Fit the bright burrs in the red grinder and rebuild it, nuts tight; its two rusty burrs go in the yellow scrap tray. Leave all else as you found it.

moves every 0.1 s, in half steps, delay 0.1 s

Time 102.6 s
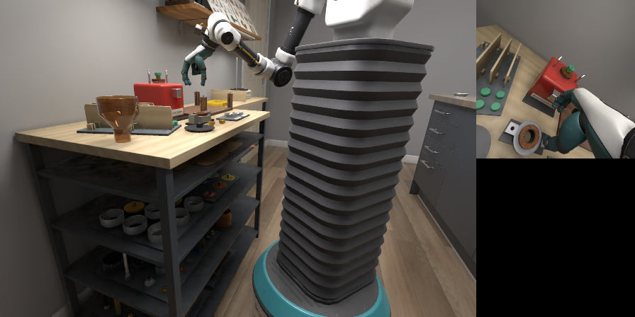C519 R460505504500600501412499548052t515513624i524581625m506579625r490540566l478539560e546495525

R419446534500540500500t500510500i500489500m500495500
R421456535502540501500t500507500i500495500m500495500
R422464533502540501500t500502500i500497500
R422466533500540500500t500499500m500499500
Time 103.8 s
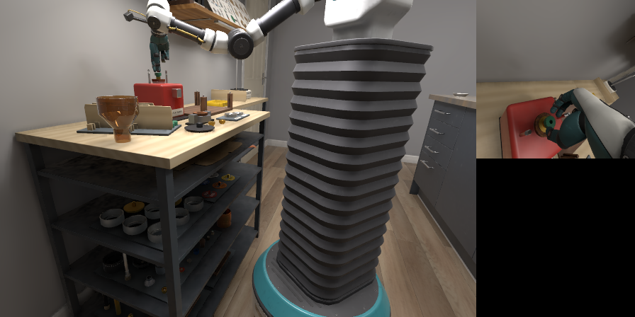C519 R419496521501600500464500593027t515526624i523568625m506568625r490540566l479539560e505471504

R503514499499500502500
hold
R503498499
hold
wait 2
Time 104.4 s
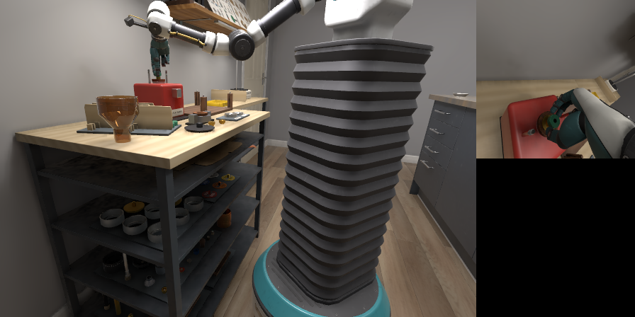C519 R419499521500600500464500593027t515525624i523568625m506568625r490540567l479539560e506472504

R504496500
R506496500
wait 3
Rt500504500i500497500m500496500
R504494500
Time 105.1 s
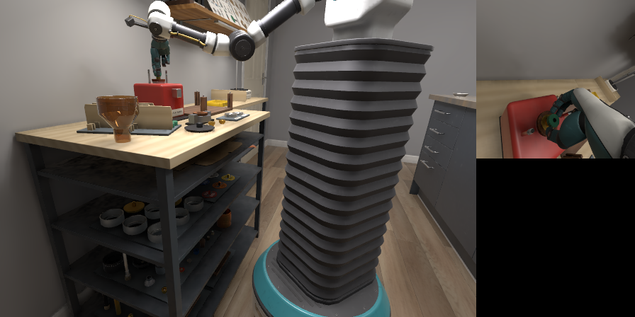C519 R419499521500600500464500593027t515526624i523568625m506568625r490540567l479539560e507472504

Ri500497500
Rt500498500i500497500m500496500
Ri500497500
R503494499500492500500i500496500m500501500
R503496499500454500500t500507499i500498500m500498499r500500499l500500499
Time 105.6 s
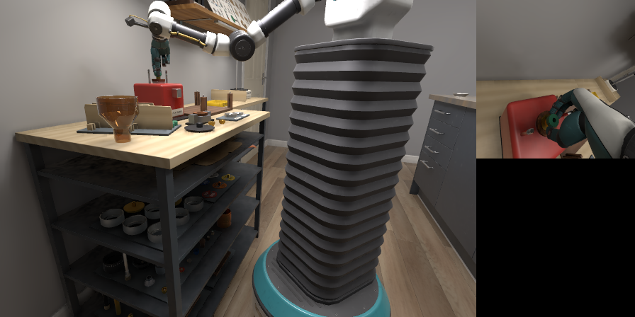C519 R420499521500600500464500593022t515526624i524564625m506563625r490540567l479539560e507472505

R504496500500412500500t502522494i499492497m500491496r500500497l500500498
R506496502500386500500t503533487i498486494m500484493l501500497
R504494501499390502500t503535485i497484493m499484492r500500497
R503494499499428502500i497483493m499483492r500500497l501501497
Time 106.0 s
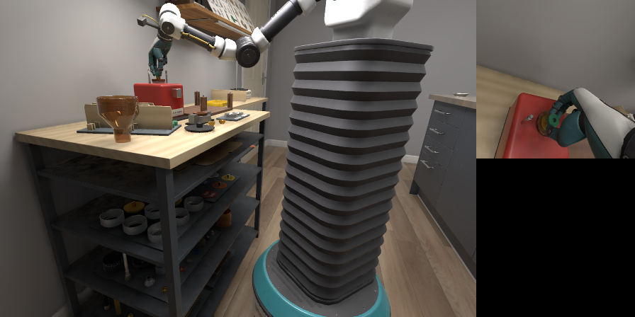C519 R420499521501600500424500565017t517530624i524563625m506562625r490540564l479539558e514478518

R503494499499468502500r500500497
Ri498482493r500500497l501500498
Rt501533485r500500497l500500498
R503494499500500500500
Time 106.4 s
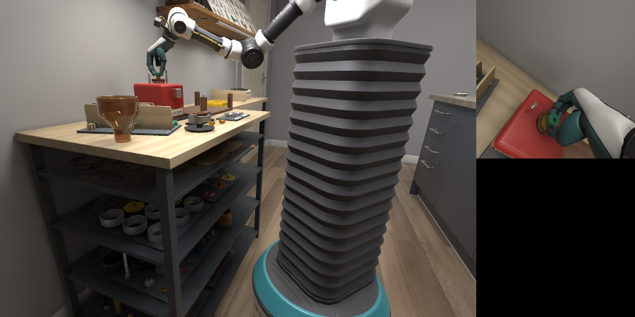C519 R420499521500600500407500537016t517531624i524563625m505562624r490540561l479540555e518477528

Ri497483494m500484493r500501497l500500498
Rt501531486i496484494l500501498
Rt500517495i498492498m500492497r500500499l500500499
R502494501t501500500i501500500m500499500r500499501l500500501
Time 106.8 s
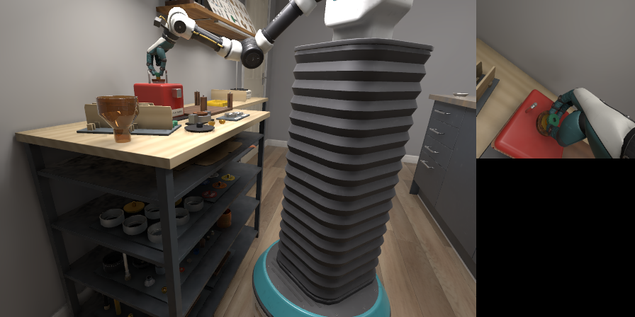C519 R420499521500600500407500537016t516531624i524563625m505562625r490541558l479540552e518477528

Rt500498500i501502500m500502500
Rt500497500i501503500m500503500
Rm500503499
hold
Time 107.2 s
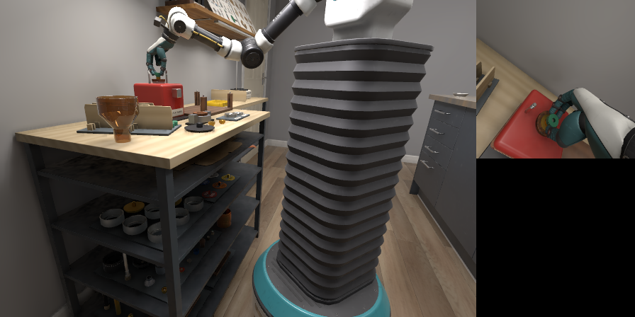C519 R420498521500600500407500537023t517527624i525565625m505564625r491540559l479540554e518477528

Ri500500499
hold
R492496493i500499500
R473496481
R476496495
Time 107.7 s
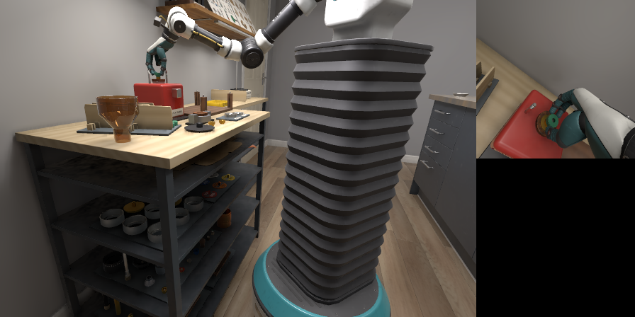C519 R419498521500600500407500537024t517526624i525565624m505566624r491540559l479540554e517477528

R501498537t501504499
R535498556
R556496533t495508498
R543496486t493511498
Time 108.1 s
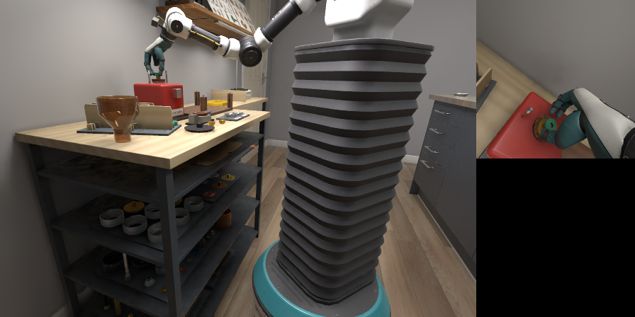C519 R418499524500600500407500537031t522519625i525565625m505566624r491540559l479540554e517475531

R508498437t498502500i499501500m500500501r500500502l500500502
R471498429t499499501
R450498456t500497501
R463496508i499496499r500500502l501500501
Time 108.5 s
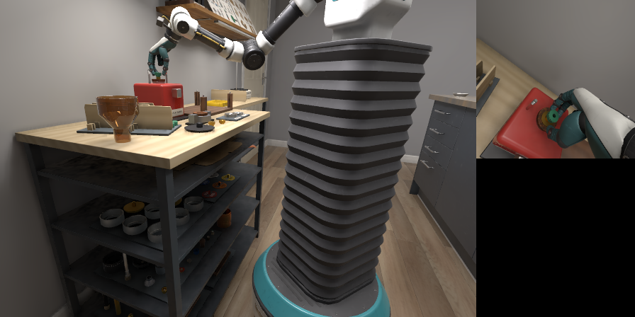C519 R421498520500600500407500538027t516528624i525569626m505570626r491540560l478540555e518478526

R499496561i500499500l500500501
R535496568i500501500m501500499r500500503l500500502
R556496538t494503500m501501500
R542496486t492508499
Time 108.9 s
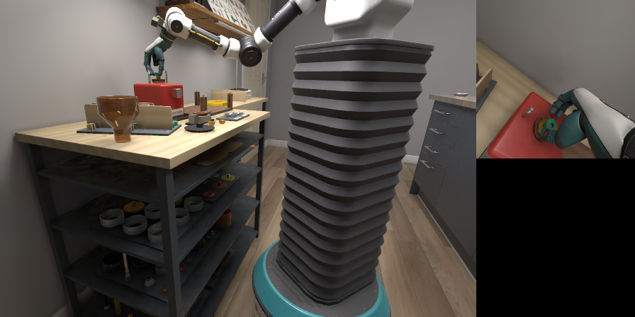C519 R418498524500600500407500537032t521519625i524566625m505566625r491540562l478540556e517475531

R507498434t498503499r500500502l500500501
R469496427t500501500
R449498453l501500501
R463498508i499495500
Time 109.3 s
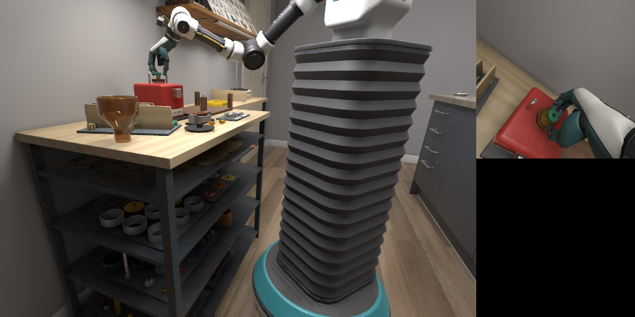C519 R421498520500600500407499538029t514527624i524571625m506571626r491540565l478540558e518478526

R498496563i500499500
R535496568l500499501
R556494538t494503499
R542496486t492508498l500500501
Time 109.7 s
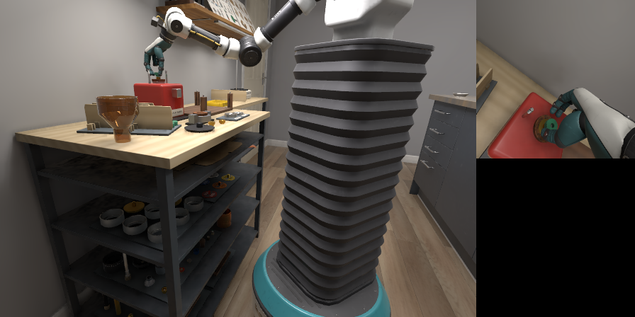C519 R418498524500600500407500537032t521519626i524567625m506567625r491540565l479539559e517475531

R507496434t498502499
R469496429
R449498453t501499501
R463498508i499496500
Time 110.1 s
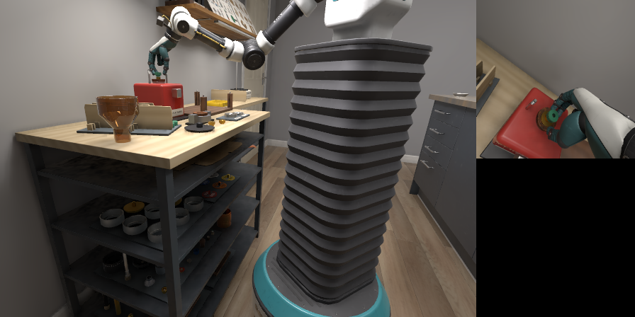C519 R421498520500600500407500538029t514527624i524570626m506571626r491540566l479539560e518478526

R499496561
R535496568i499500500
R556496538t495504499
R542496486t493508498i500501500
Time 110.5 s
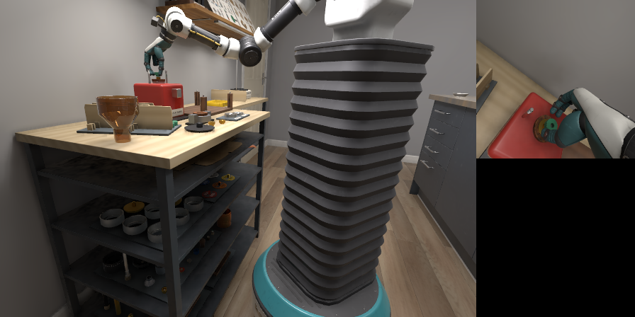C519 R418498524500600500407500537033t520519626i523567626m506567625r491540566l479539560e517475531

R505496434t499502499
R469496429
R448498455i501494499
R462498510i501495499
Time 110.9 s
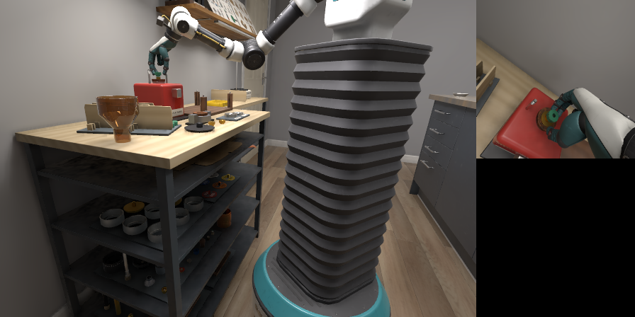C519 R421498520500600500407499538029t514527624i523571626m506571626r491540566l479539560e518478526

R499496561i500499499
R535496568i501500500
R558496539i500501501
R543496486t493509499i500500501
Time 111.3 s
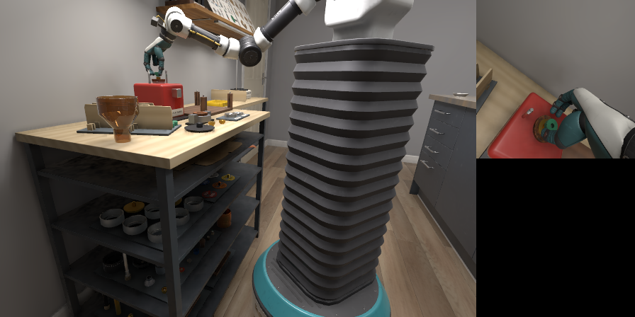C519 R418498524500600500407500537033t521519625i524567625m506567625r491540566l479539560e517475531

R505496434t498503500
R469496427t500501500
R449496453t501499500i500494498
R465498498i500496499
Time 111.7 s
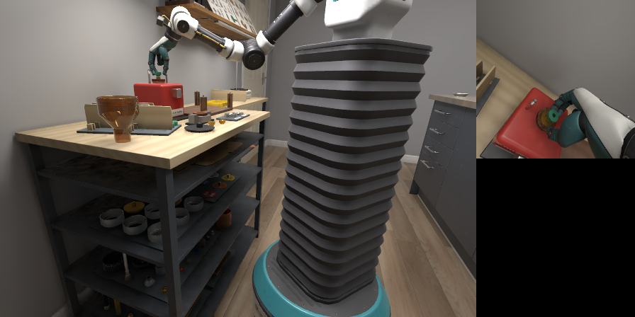C519 R421498520500600500407499538029t514527624i524570626m506571626r491540566l479539560e518478526

R503496527
R531498533i500501500
hold
R511494506
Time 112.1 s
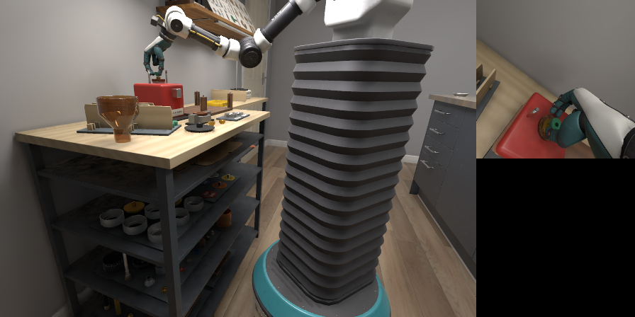C519 R419498521500600500407500537027t516525624i524567625m506567625r491540566l479539560e517477528

hold
hold
hold
hold
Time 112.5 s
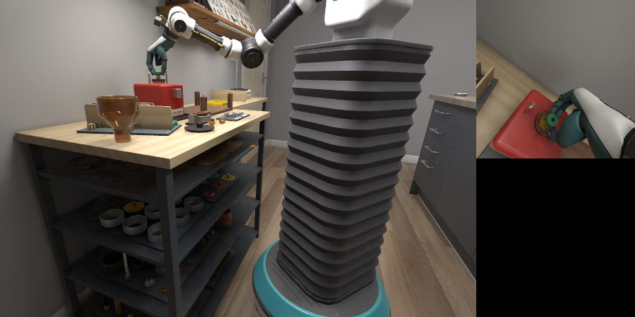C519 R420498522500600500407500537027t515526624i524568625m506567625r491540566l479539560e517477529

R481498487
R467498479
R484496509
R517496551t500505500
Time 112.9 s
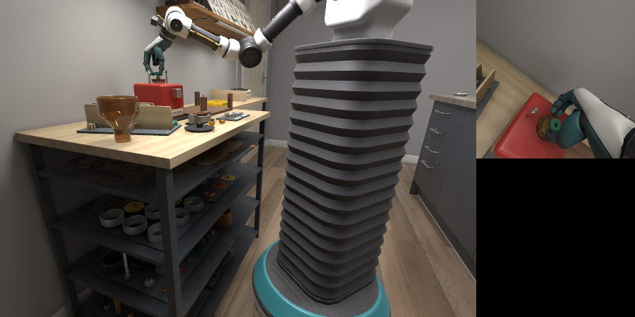C519 R416498519500600500407500537030t515522625i524568625m506567625r491540566l479539560e515476523

R546496549
R555496514t492510499
R528496459
R490496428t499501499
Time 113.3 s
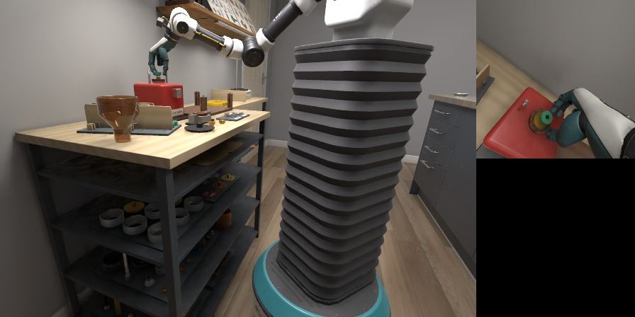C519 R422498525500600500407500537027t515526625i524568625m506567625r491540566l479539560e520475535

R458496440t501499500i500496500
R451498482t501498500i500493499
R479498539i500498500
R516496572
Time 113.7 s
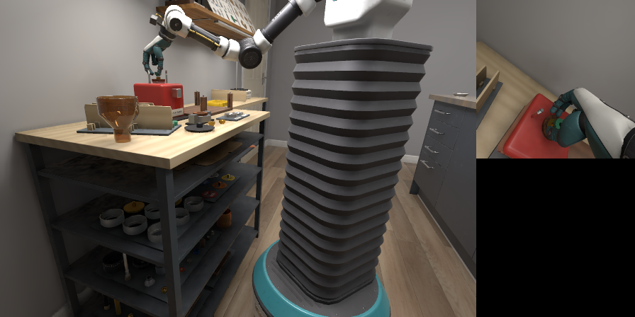C519 R416498517500600500407500537026t515527624i524567626m506568626r491540566l479539560e514477522

R548496554
R558496517t490504499
R528498459t493506499
R487496427t498502500
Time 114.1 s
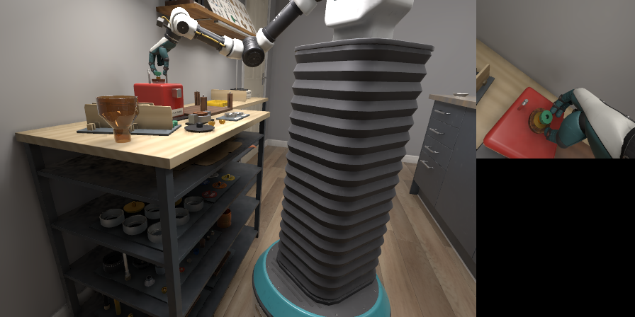C519 R422498526500600500407500537027t516525625i524567625m506567625r491540566l479539560e520475535

R457496437t500501500
R452496480t501500500i500493498
R480498537i500499500
R516496572
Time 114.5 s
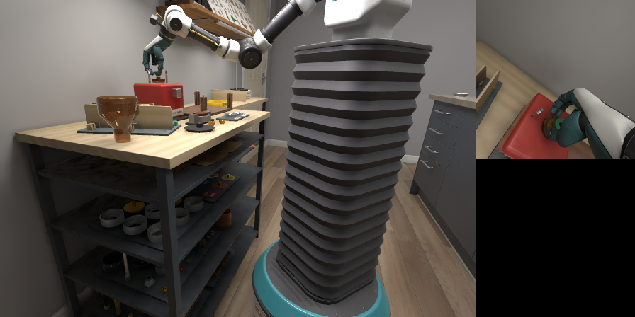C519 R417498517500600500407500537026t514527624i524567625m506568626r491540566l479539560e515477522

R548496554
R556498516t490504499
R526498458t495506499
R488496427t499501500
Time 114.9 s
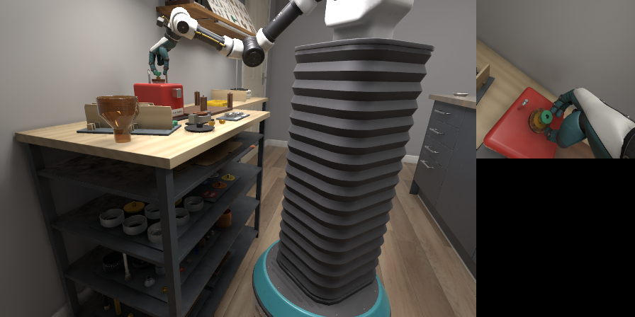C519 R422498526500600500407500537027t515525624i524567626m506567625r491540566l479539560e520475535

R456496439i500496499
R451496482t501500500i500493498
R479496539t501500500i500498499
R518496573i500501500
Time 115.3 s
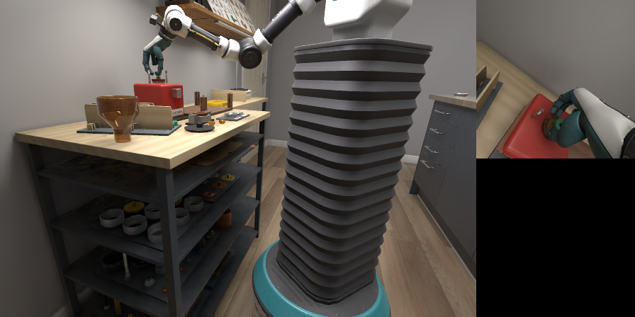C519 R416498517500600500407500537026t514526624i524567625m506568626r491540566l479539560e514477522

R550496555i500501501
R555496514t493508499
R524498453
R486496422t499501500
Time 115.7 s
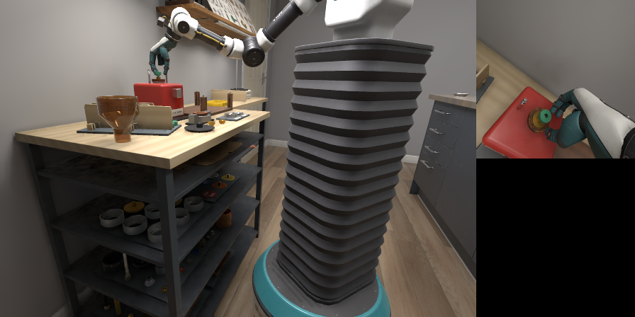C519 R422498526500600500407500537027t515525625i524567626m506567625r491540566l479539560e520475535

R456498439
R452498480t500499500i500494498
R484498520i500499499
R522496534
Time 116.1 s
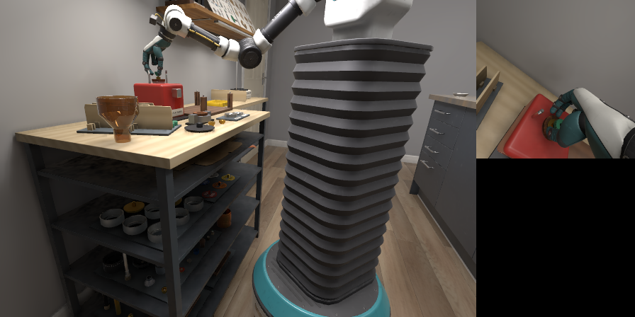C519 R416498517500600500407500537026t515527624i524567626m506568626r491540566l479539560e514477522

R533496527
Rt500501500
hold
hold
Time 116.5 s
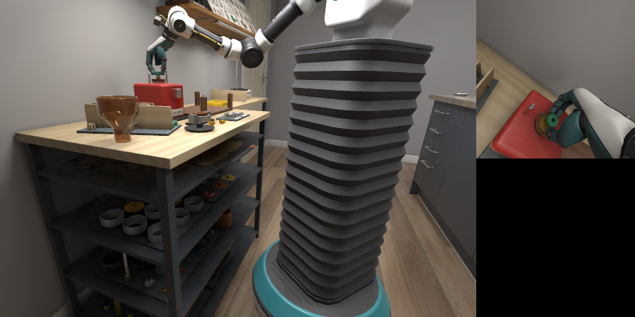C519 R420498522500600500407500537027t515526624i524567625m506567625r491540566l479539560e517476528

hold
R503496499
hold
hold
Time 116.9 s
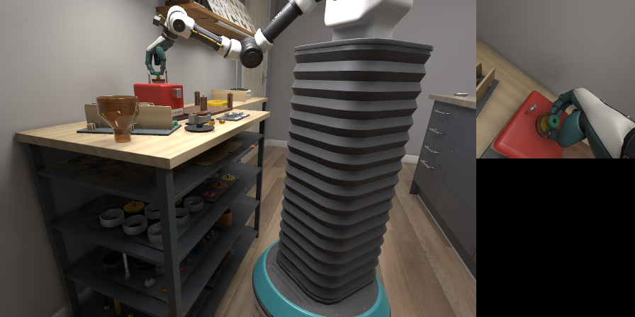C519 R419498521500600500407500537026t515526625i524567625m506567625r491540566l479539560e517476528

hold
hold
hold
Rt500502500m500499500
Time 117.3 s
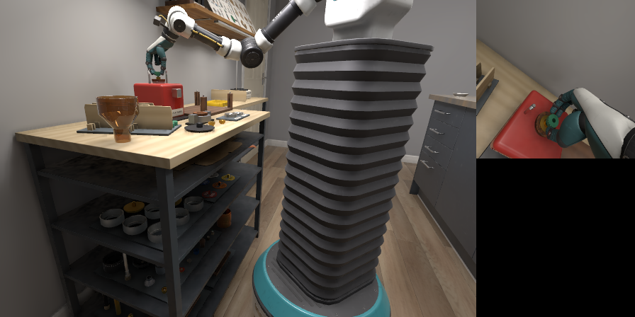C519 R419498521500600500407500537026t515526625i524567625m506567625r491540566l479539560e517476528

Rt500506500i500496501m500495500
R503496497m500495500
Rt500500499i500495500m500495500
Rt500505498i500498499m500498499
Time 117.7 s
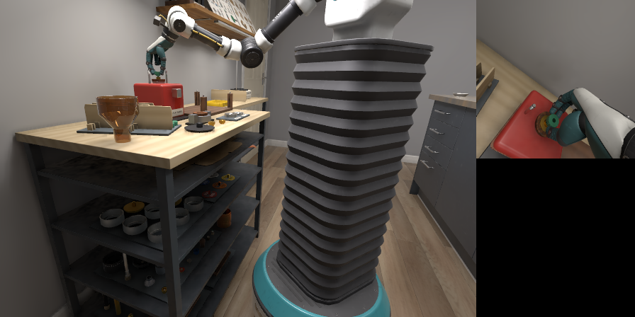C519 R419498521500600500407500537021t515528625i524565626m506564626r491540566l479539560e517476528

Rt501518494i499493497m500493496r499501498l500500498
R503496499t503530490i498489496m499488494r500500497
Rt504535486i497485495m499485493l501500497
Ri497485495r500500497
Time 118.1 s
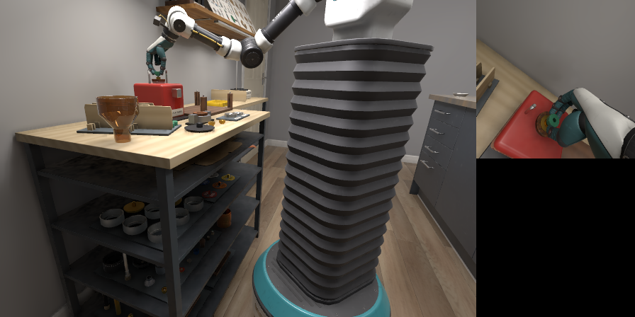C519 R419498521500600500407500537018t515530624i524562625m506562625r490540564l479539558e517477528

Ri498484494m500484493r500500497l501501498
Rt502529488i498485495m500486494l500500498
Rt501524491i499488496m500489495r500500497l500500498
Rt501526490i498489496l500500498
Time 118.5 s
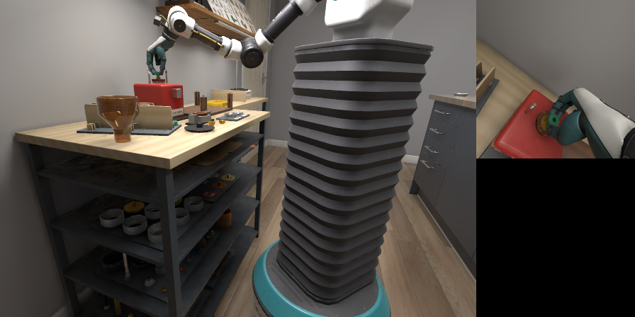C519 R420498521500600500407500537017t516530624i524562625m506562625r491540561l479540555e517477528

R501488498t501527489m500489495r500501497l500501498
R501480498t501527490l500501498
R501476498t501525490l500501498
Rt501524491i498489496m500489495r499501499
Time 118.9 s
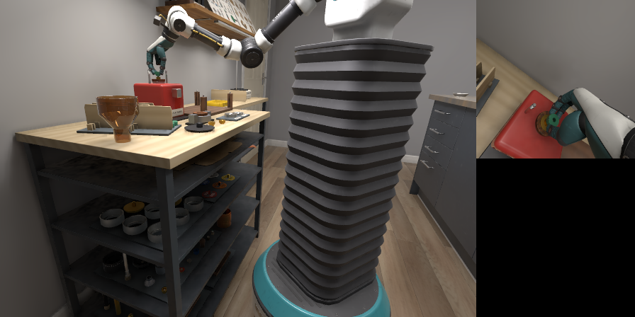C519 R420498521501600500407501537017t516530624i524562625m506562625r491540558l479541553e517476528

Ri498490496m500490495l500501499
Rt501523492i498491497r499501499l500501499
Rt500517495i498493498m499492497r500501499
Rt501519494i498492498r500502499
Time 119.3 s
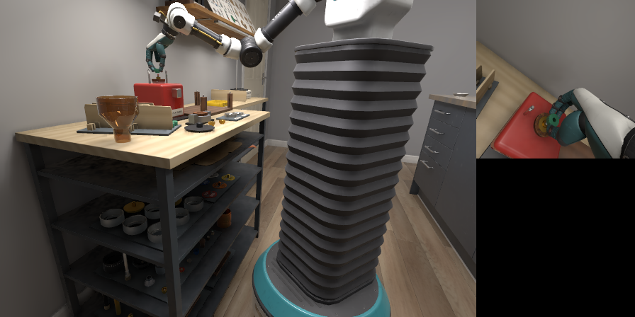C519 R419495521500600500407500537017t515531624i524563625m507563625r490541557l478542551e516476528

R502498501t501520493i498491497m499490496
R502498501i499490497
hold
R503498499t501521492i499489496m500489495
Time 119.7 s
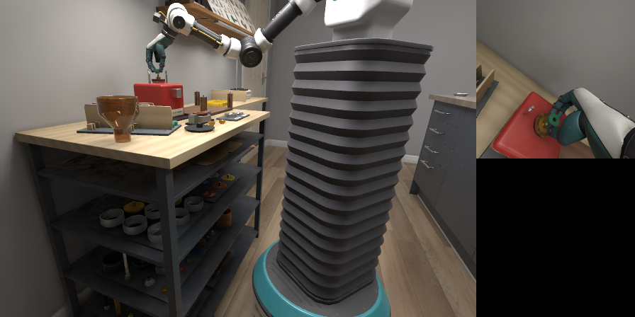C519 R419495521500600500407500537017t515531624i523563625m505563625r490543556l478542551e516476528

Rt501522492
hold
Rt502523492m500488495
R503494499
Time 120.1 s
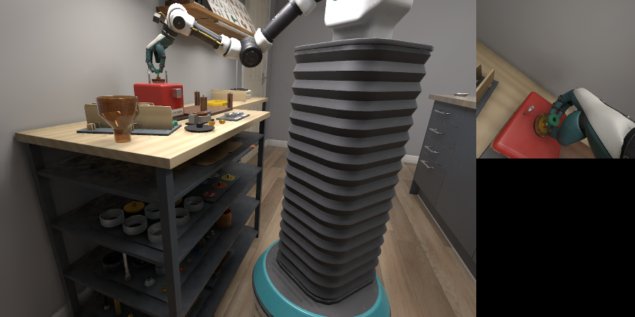C519 R419496521500600500407500537017t515531624i524563625m505563625r490543556l478542551e516476528

R497484497500498500500
R483476494500494500500
R455486488500484500500
R434504482500476500500
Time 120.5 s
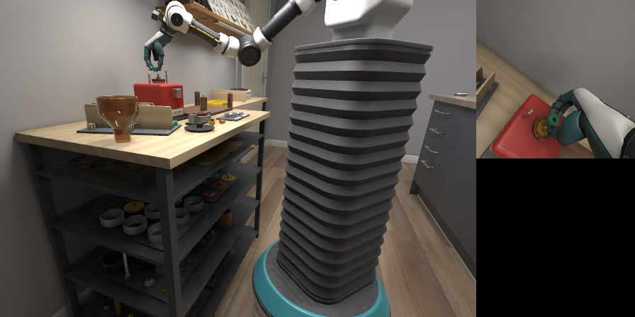C519 R417493521500600500406500534017t515531624i524563625m506563625r490543556l478542551e515475527

R433532480500478500500
R451548484501484503500t502526490i497488496m500487494
R476546491501490503500t503529488i497486495m500485493
R494532498t503532486i497484494m500484492
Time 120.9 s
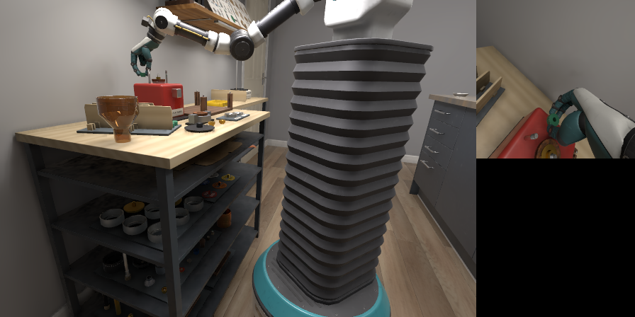C519 R405500517501600500402501521017t515531624i524563625m506563625r490543556l478542551e507470517

R504522501t503528488i498486495m500486493
R504518500t502523492i498489497m499488495
R503508499t502522492
Ri497490497
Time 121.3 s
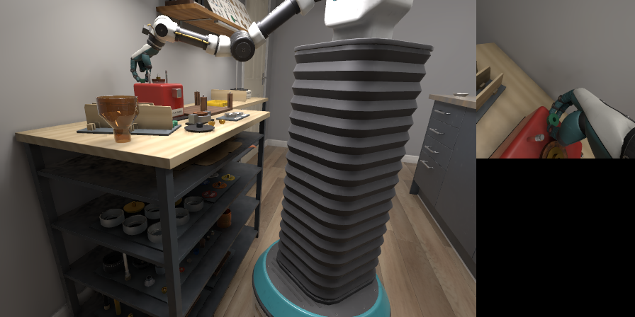C519 R404505518500600500402500520017t515531624i524563625m506563625r490543556l478542551e508471516

Ri498489496
Rt502524491i498488496
Rt502525490m500487494
Rt501513496i499494498m500494497
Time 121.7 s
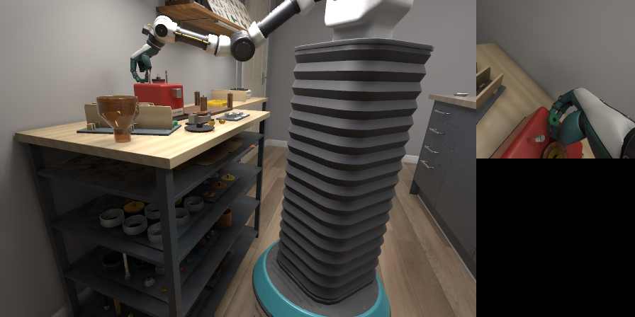C519 R404505518500600500402499520017t515531624i524563625m505563625r490543556l478542551e508471515

Rt500499500i500501500m500501500
Rt500498500i500503500m500503500
Rt500496500i499505500m500504500
hold
Rm500502500
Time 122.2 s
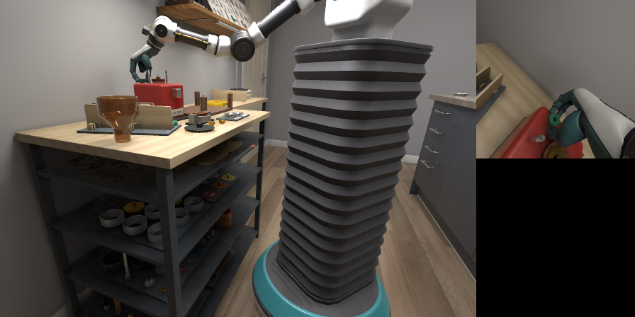C519 R404506518500600500402500520024t515528624i524567625m505566625r490543556l478542551e508471515

Rt500498500r500498504l501498502
Rr500499504l500499503
Rm501501500r500498507l501498506
R503494499l500499504
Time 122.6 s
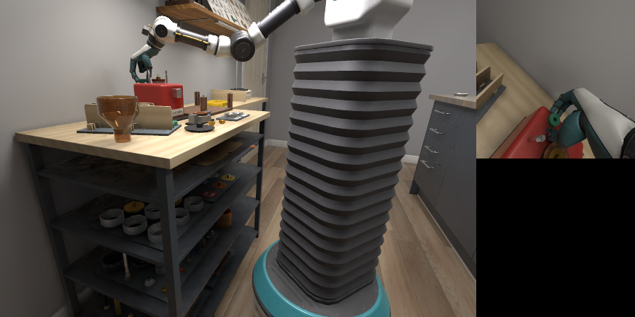C519 R404506517500600500402500520027t515526624i523568625m505568625r490541559l478541553e508472515

R503482499r500500504
R503464499r500500502l500500502
R503460499r500500502
R504474500
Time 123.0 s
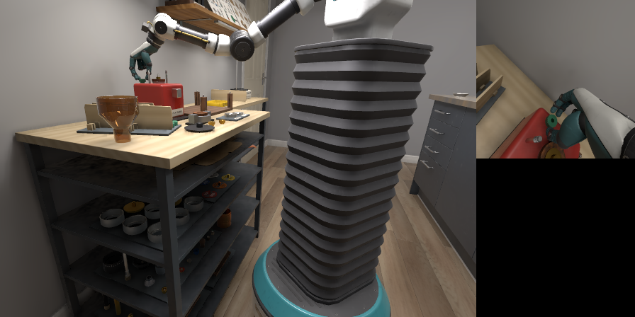C519 R404502517500600500402500520028t515525624i523568625m506569625r490541564l478540557e507471516

Rr500500502l500500501
hold
Rl500500501
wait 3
R503494497
hold
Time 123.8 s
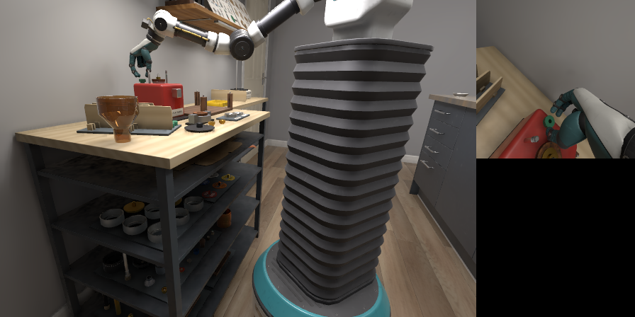C519 R404500517500600500402500520028t515525624i523568625m506569625r490541566l478540559e507470516

hold
R504494500
hold
hold
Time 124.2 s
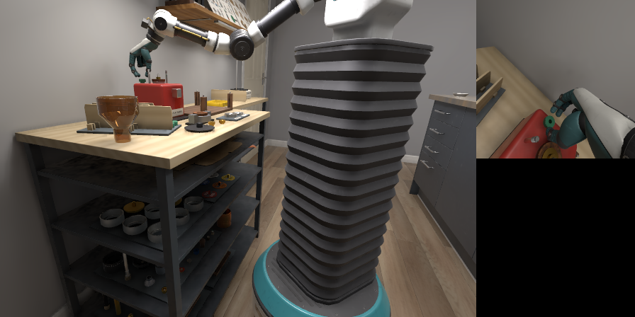C519 R404500517500600500402500520028t515525624i523568625m506569625r490541566l478540559e507470516

Rt500495501i500506502m499495498
Rt500483503i498519503m499483485
Rt500471501i496530500m499477468
Rt501469498i495530497m500481458
Rt501478496i494519496m501491469
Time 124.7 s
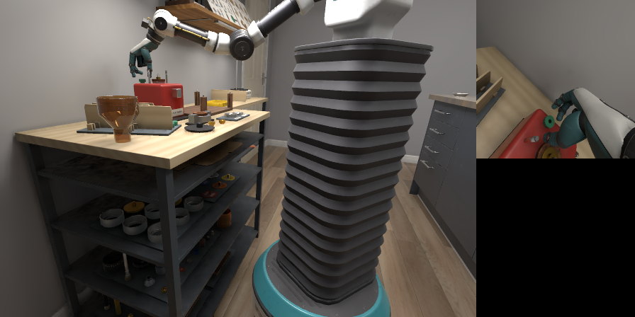C519 R404500517500600500402500520044t514510627i522586628m505552609r490541566l478540559e507470516

Rm501499483
Ri497502499m501500492
hold
hold
